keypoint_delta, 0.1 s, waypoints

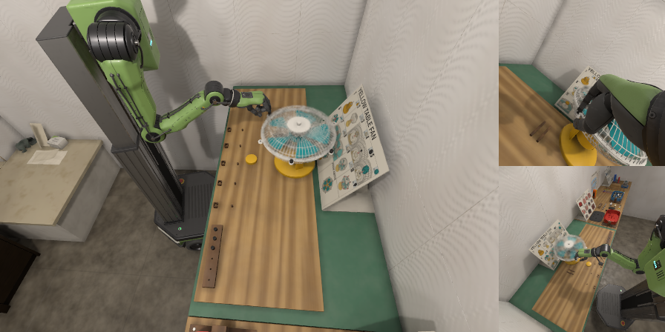R 12 677 788, 41 91 7, 90 -42 15, 12, tips 15 29 124, 14 68 126, 6 43 74, -10 40 66. Base. Camera 887, -5 79 61, 100 7 0

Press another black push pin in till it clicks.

R499508499501498499493502498t500500500i501494499m500500499r500500500 B500500500
